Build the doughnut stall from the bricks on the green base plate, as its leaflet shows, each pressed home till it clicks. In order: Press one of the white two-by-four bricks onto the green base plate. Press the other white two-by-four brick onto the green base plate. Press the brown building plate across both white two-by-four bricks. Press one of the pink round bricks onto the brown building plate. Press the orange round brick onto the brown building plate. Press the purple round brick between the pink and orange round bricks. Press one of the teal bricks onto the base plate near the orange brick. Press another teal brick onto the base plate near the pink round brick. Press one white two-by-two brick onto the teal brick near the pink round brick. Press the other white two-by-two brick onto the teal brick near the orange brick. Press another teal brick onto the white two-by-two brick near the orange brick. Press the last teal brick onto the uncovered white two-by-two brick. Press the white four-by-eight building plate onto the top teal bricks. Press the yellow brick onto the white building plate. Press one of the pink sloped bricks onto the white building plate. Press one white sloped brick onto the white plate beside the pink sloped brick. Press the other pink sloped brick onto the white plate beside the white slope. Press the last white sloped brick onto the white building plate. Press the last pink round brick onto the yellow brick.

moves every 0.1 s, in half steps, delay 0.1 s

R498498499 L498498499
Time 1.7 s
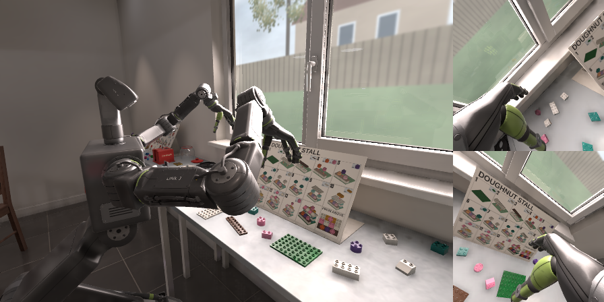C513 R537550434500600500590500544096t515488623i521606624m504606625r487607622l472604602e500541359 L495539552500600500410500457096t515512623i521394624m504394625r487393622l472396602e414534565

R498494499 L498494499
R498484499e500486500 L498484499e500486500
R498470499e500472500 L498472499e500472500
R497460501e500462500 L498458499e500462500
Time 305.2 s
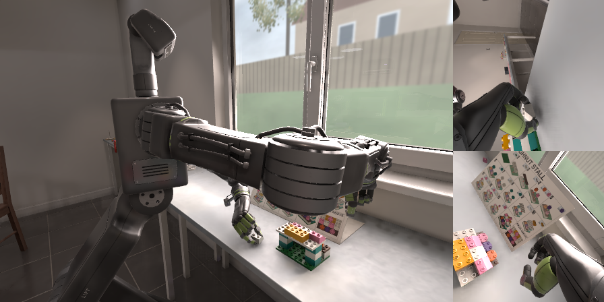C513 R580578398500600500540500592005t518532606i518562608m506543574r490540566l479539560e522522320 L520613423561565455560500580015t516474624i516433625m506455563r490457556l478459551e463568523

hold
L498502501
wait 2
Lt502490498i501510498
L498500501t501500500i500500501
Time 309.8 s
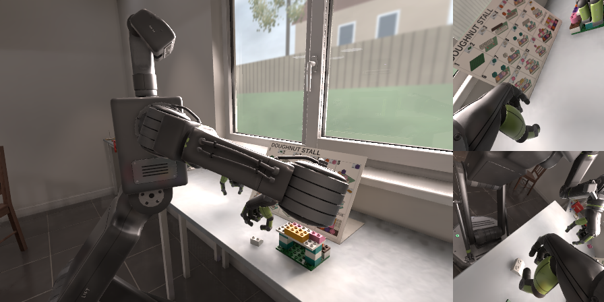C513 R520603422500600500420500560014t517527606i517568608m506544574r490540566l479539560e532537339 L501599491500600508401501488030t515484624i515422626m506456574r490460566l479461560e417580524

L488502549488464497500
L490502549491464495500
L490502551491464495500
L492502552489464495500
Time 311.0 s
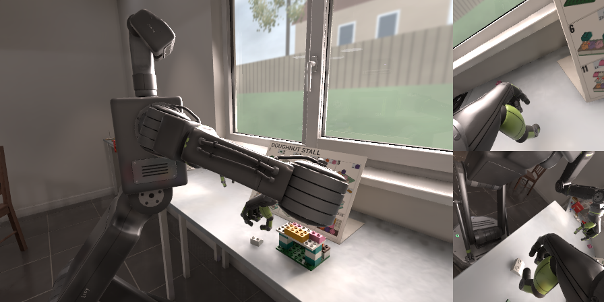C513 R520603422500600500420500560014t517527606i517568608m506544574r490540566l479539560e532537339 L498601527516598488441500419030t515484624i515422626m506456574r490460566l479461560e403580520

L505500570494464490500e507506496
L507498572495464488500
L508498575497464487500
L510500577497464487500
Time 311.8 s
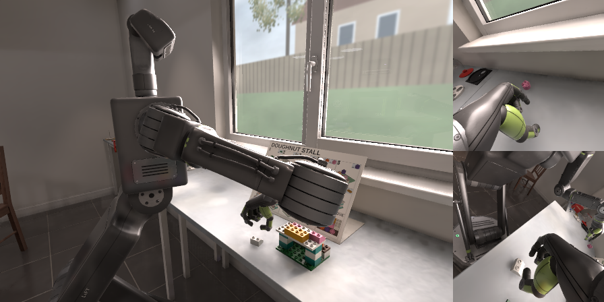C513 R520603422500600500420500560014t517527606i517568608m506544574r490540566l479539560e532537339 L504601560537593496489500401030t515484624i515422626m506456574r490460566l479461560e413583518

hold
hold
hold
hold
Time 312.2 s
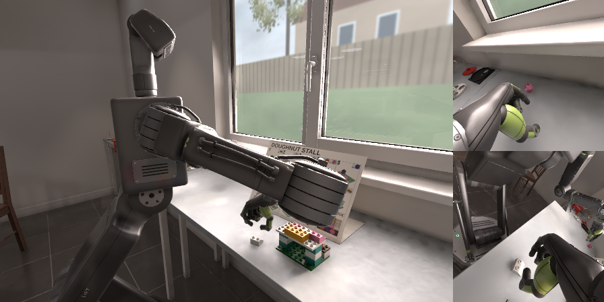C513 R520603422500600500420500560014t517527606i517568608m506544574r490540566l479539560e532537339 L503601560537593496490500400030t515484624i515422626m506456574r490460566l479461560e413583518

L500498500
R501498498
L501498498
hold
hold
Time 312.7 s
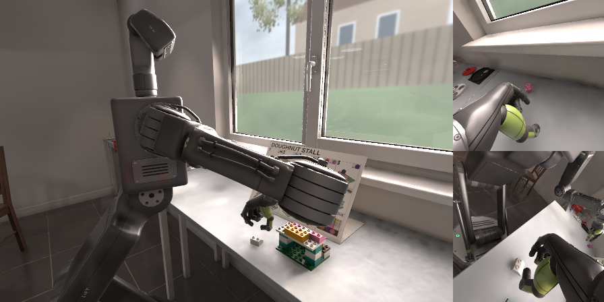C513 R520603422500600500420500560014t517527606i517568608m506544574r490540566l479539560e532537339 L504601560537593496490500401030t515484624i515422626m506456574r490460566l479461560e413583518

hold
R496500499 L504500537500484492500
L513500574500468485500e534502505
R498500499498498499500 L520504591500464485500
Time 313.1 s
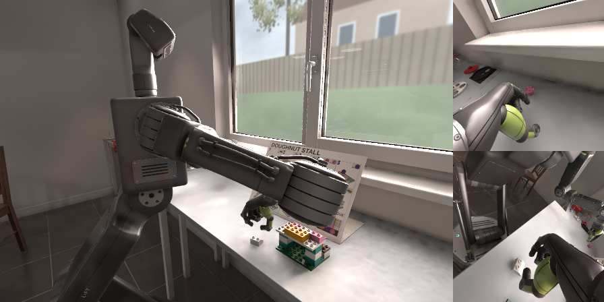C513 R520603422500600500420500560014t517527606i517568608m506544574r490540566l479539560e532537339 L505602566541591499498500400030t515484624i515422626m506456574r490460566l479461560e414584517

L520506591502466486500
R500498500500500500500 L519512574503472488500
R499498498 L514514554502478492500
L508512529501488496500
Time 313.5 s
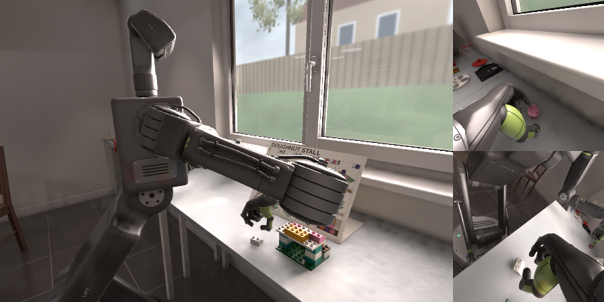C513 R520603422500600499419500559014t517527606i517568608m506544574r490540566l479539560e532537339 L510604584548587510521500402030t515484624i515422626m506456574r490460566l479461560e425584519

L503508511502494499500
L499504502502498499500
hold
hold
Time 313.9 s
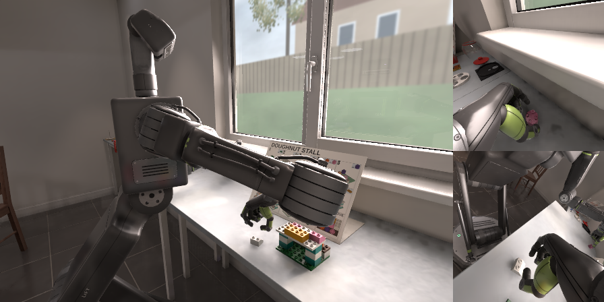C513 R520603422500600500419500559014t517527606i517568608m506544574r490540566l479539560e532537339 L511606587549586513525500403030t515484624i515422626m506456574r490460566l479461560e428584519

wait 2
R495510496
R491522495e498506499
R491530495e499506502
R497532497
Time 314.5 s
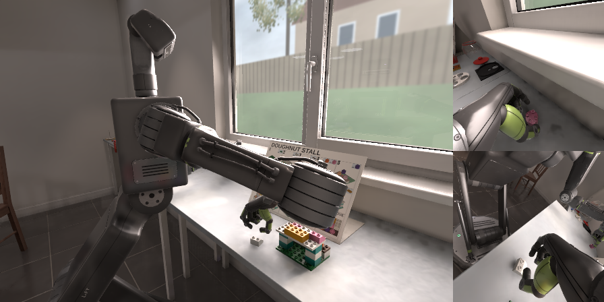C513 R519607422500600500419500559014t517527606i517568608m506544574r490540566l479539560e532538339 L511606587549586513525500403030t515484624i515422626m506456574r490460566l479461560e428584519

R499528498
R499520498
R498510499
R498506499
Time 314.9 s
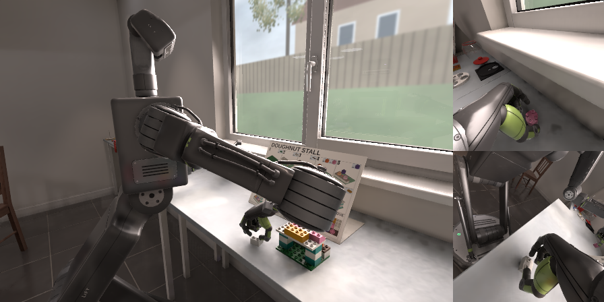C513 R519612421500600500419500559014t517527606i517568608m506544574r490540566l479539560e532540340 L511606587549586513525500403030t515484624i515422626m506456574r490460566l479461560e428584519

hold
hold
Rt501504500i501495500
hold
Ri501495500
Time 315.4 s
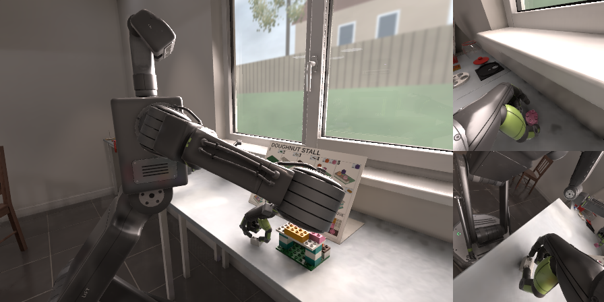C513 R519613421500600500419500559013t517527606i517567608m506544574r490540566l479539560e531540340 L511606587549586513525500403030t515484624i515422626m506456574r490460566l479461560e428584519

R499500498t500501499i500498498
Rt500503499i500497498m500500498r500501498l500500498
Rt500503498m500500497r500500497
Rt501504499i501497499m500500497l501500497
Rm500500497r500500497
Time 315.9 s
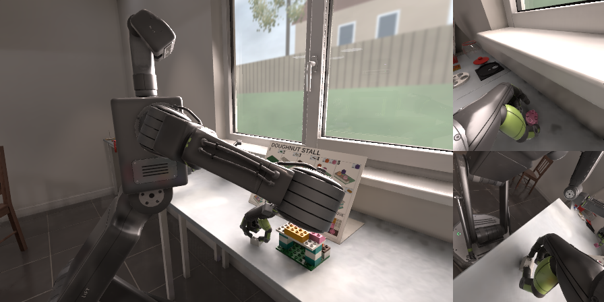C513 R519613421500600500419500559011t517528606i518565607m506544572r490540564l479539558e531540340 L511606587549586513525500403030t515484624i515422626m506456574r490460566l479461560e428584519

Rm500500497l501501498
Rt500503499m500500497r500501498l500501498
Rr500501498
R498498499
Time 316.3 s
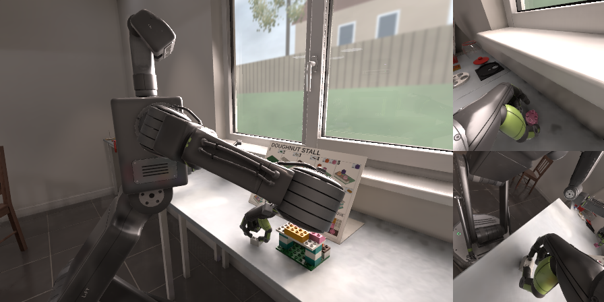C513 R519613421500600500419500559010t517529606i518565607m506544568r490541561l479540555e531540340 L511606587549586513525500403030t515484624i515422626m506456574r490460566l479461560e428584519

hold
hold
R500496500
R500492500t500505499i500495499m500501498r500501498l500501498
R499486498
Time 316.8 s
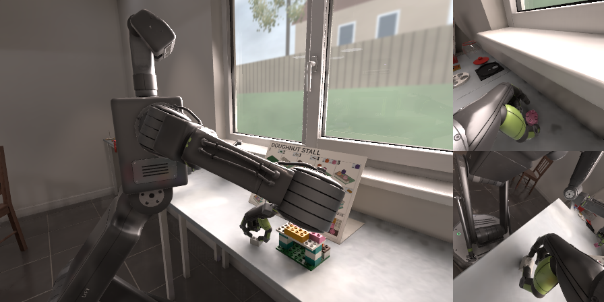C513 R519612421500600500419500559010t517529606i518565607m506544568r490541560l479540555e531540340 L511606587549586513525500403030t515484624i515422626m506456574r490460566l479461560e428584519

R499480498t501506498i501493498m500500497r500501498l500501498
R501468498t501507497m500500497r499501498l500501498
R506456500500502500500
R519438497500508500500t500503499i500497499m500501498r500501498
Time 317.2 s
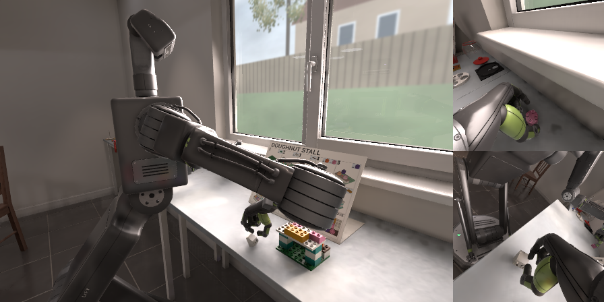C513 R519607421500600500420500559002t518535604i519559606m506544564r490542557l478541552e532539339 L511606587549586513525500403030t515484624i515422626m506456574r490460566l479461560e428584519

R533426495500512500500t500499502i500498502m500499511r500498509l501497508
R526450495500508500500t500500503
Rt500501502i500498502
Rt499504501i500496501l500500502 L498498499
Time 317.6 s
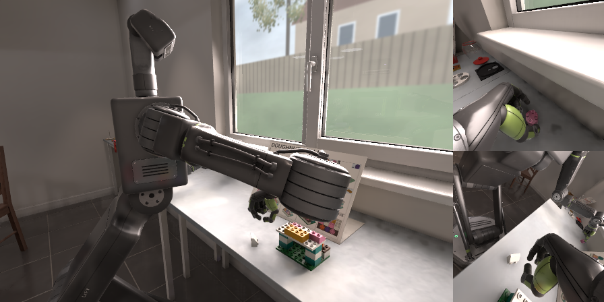C513 R524596421500600500423500564000t518536606i519556607m507543574r490540565l479539559e531533336 L511606587549586513525500403030t515484624i515422626m506456574r490460566l479461560e428584519

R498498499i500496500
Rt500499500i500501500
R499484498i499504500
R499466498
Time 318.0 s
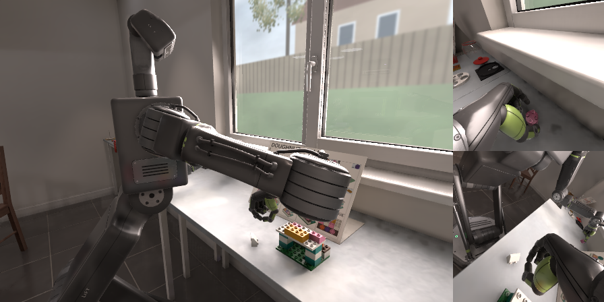C513 R524596421500600500423500564000t517538607i519554608m507543574r490540566l479539560e531533336 L510606587549586513525500403030t515484624i515422626m506456574r490460566l479461560e428584519

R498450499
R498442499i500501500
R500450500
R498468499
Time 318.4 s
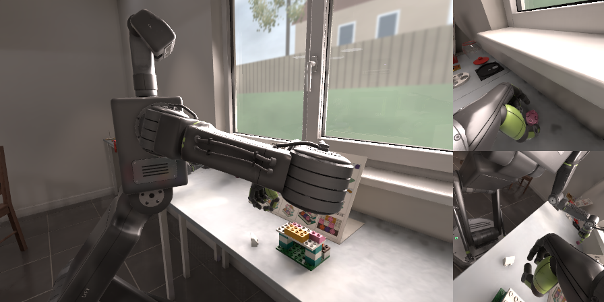C513 R524584421500600500423500564000t518536606i518558608m507543575r490540566l479539560e532529335 L510606587549586513525500403030t515484624i515422626m506456574r490460566l479461560e428584519

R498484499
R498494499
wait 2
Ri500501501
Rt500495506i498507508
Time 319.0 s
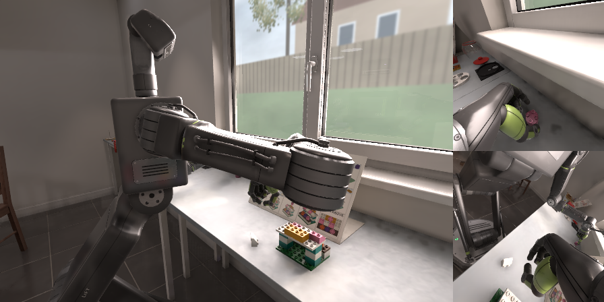C513 R524582421500600500423500564000t518536606i518558608m507543575r490540566l479539560e532528335 L510606587549586513525500403030t515484624i515422626m506456574r490460566l479461560e428584519

Rt500484515i496523517
Rt501463517i497539515
Rt498460511i498536507
Rt498472504i500525499
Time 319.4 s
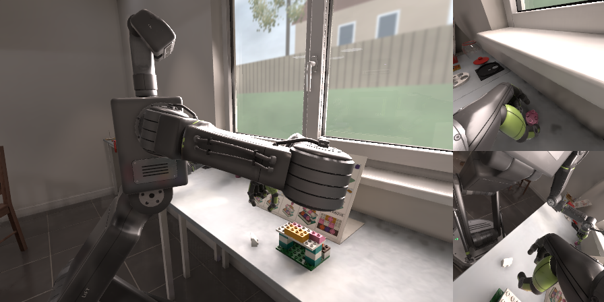C513 R524582421500600500423500564039t518511623i515588626m507543575r490540566l479539560e532528335 L510606587549586513525500403030t515484624i515422626m506456574r490460566l479461560e428584519

Rt497485499
Rt499494498i501505499
hold
hold
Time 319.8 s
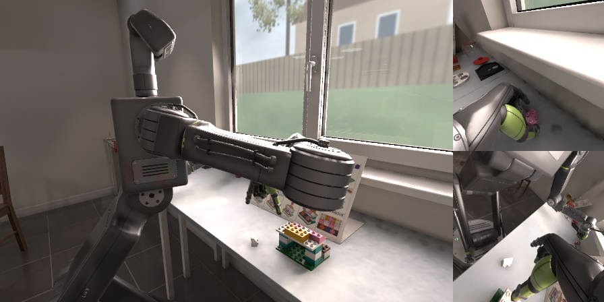C513 R524582421500600500423500564070t515489623i515606624m507543575r490540566l479539560e532528335 L510606587549586513525500403030t515484624i515422626m506456574r490460566l479461560e428584519

hold
hold
R498480499500504500500t500504501i500498501
R496466499499510502500t500518502i500488502
R494478498496520505500
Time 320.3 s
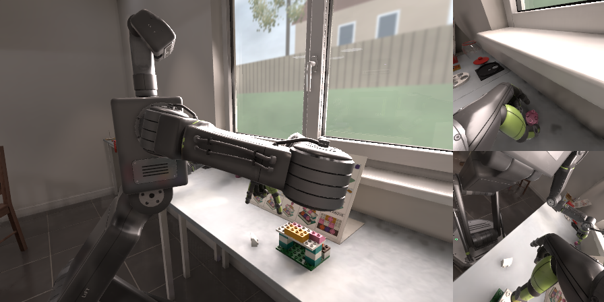C513 R524580421500600499425500566069t516490623i515605624m507543575r490540566l479539560e532527334 L511606587549586513525500403030t515484624i515422626m506456574r490460566l479461560e428584519

R494498500494528507500t499514501i499487501
R494514500494532507500t499511500i499489500e493494488
R492524500494534507500t500506500i500489500e491500487
R492528500493536509500t500506500i500490500e490504485
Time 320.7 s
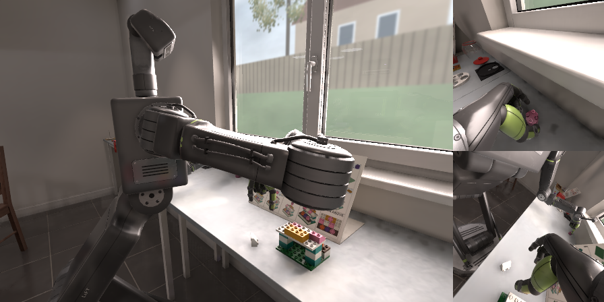C513 R523580421495600496437500578044t515507625i515590626m507543575r490540566l479539560e531527332 L510606587549586513525500403030t515484624i515422626m506456574r490460566l479461560e428584519

R492530500495536509500t500504500i500497500e488510484
R492528500495536509500i500496500e488508484
R490530497497536510500i500497500
R492530498497536510500t500499500i500498500
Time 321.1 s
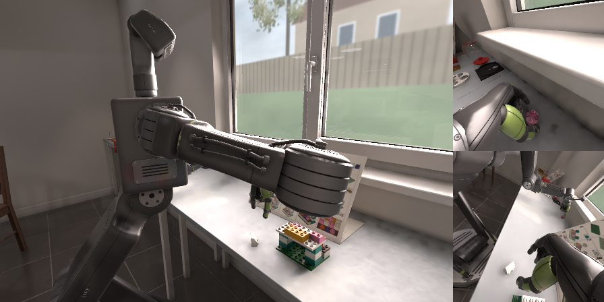C513 R521586421487599494461500592034t515513625i515581626m507543575r490540566l479539560e528528329 L510606587549586513525500403030t515484624i515422626m506456574r490460566l479461560e428584519

R492530498497536510500t501505499i501493499m500500498r500500499l500500499
R492532500499536510500t500501500i500497500m500500499r501500500l501500500
R492538500500534508500t500506499i500494499m500500499r500500499l501500499
R494542498500526506500t500499500i500503500m500500501r500500501l501500500
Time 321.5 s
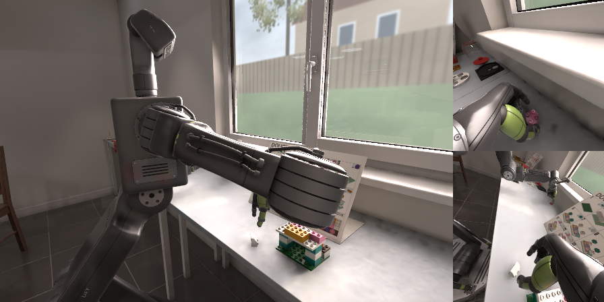C513 R519593421478597497487500599028t515516624i515575625m507543573r490540565l478539559e525530326 L510606587549586513525500403030t515484624i515422626m506456574r490460566l479461560e428584519

R495544496499518504500
R497532497499510502500l500500501
R498516499
hold
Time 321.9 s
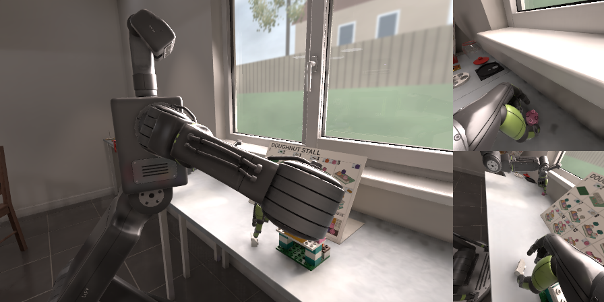C513 R518602421474597500502500600029t515516624i515578625m507543574r490540566l479539559e523534325 L510606587549586513525500403030t515484624i515422626m506456574r490460566l479461560e428584519

R498500499
hold
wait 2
R498510499
R496522501500502500500
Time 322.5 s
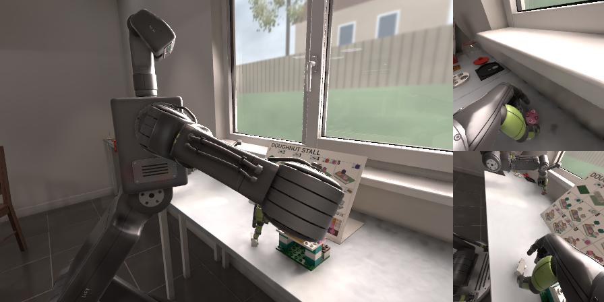C513 R518603421474597501502500600030t515516624i515578625m507543574r490540566l479539560e524534325 L510606587549586513525500403030t515484624i515422626m506456574r490460566l479461560e428584519

R496526501
R498522499
R499522498
R501522498t500506500i500495500
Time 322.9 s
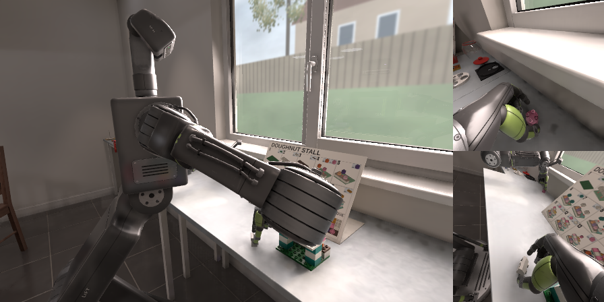C513 R518609421474596501503500600030t515516624i515578625m507543574r490540566l479539560e524537327 L511606587549586513525500403030t515484624i515422626m506456574r490460566l479461560e428584519

R498516499
R498508499
Rt500504500i500496500
Rt500504500i500496500
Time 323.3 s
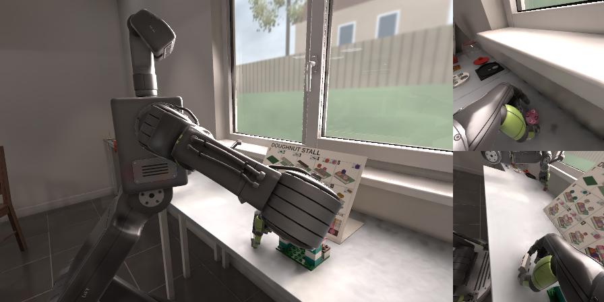C513 R518612421474597501503500600023t515521624i515573625m507543574r490540566l479539560e524538327 L510606587549586513525500403030t515484624i515422626m506456574r490460566l479461560e428584519

R498498499i500496500
Rt500504500i500496500
Rt500504500i500496500
Rt500501500i500498500
Rt500506499i500494499m500500499r500500499l500500499
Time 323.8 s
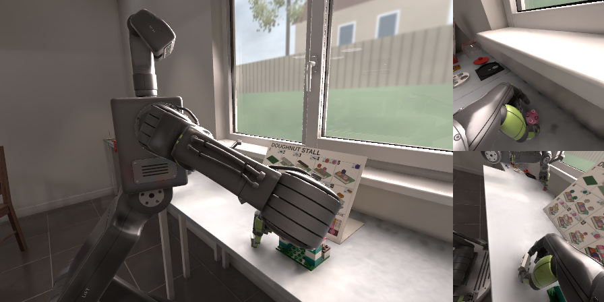C513 R518612421474597501503500600016t515525625i515569626m507543574r490540566l479539560e524538327 L510606587549586513525500403030t515484624i515422626m506456574r490460566l479461560e428584519

Rt501514496i502486496m500500497r500500497l500500497
R498496499t501520494i502481494l501500497
R498478499m500500497r500500497
R499460502501502496500t502520494i503481494m500500497r500500497l501501497
R502458509500504485500m500500497e505478497
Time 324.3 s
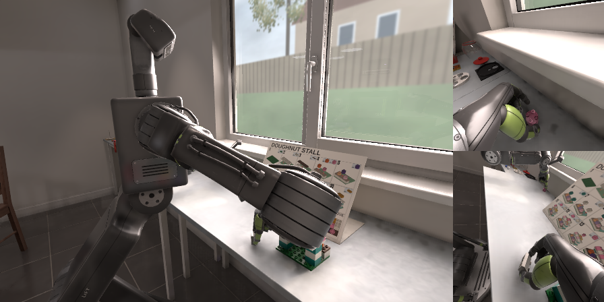C513 R518609421474597501503500600014t515527624i515567625m507543571r490540563l479539557e524537327 L511606587549586513525500403030t515484624i515422626m506456574r490460566l479461560e428584519

R505466518497506472500m500500497r500500497
R507476527497508466500i502480494m500500497r500500497l500500498
R506486529498510464500
R507494527496510463500m500500497r500501497l500500498
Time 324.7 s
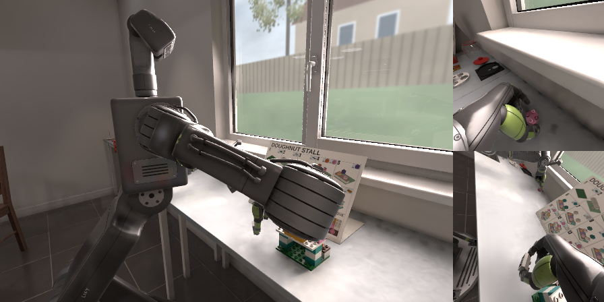C513 R520603426494600500508500600014t515527624i516568625m507544567r490540560l479540554e525535327 L510606587549586513525500403030t515484624i515422626m506456574r490460566l479461560e428584519

R509498527496510463500
R509498527496510462500
R509498527494510461500m500501498r500501498l500501499
R508498529494510463500
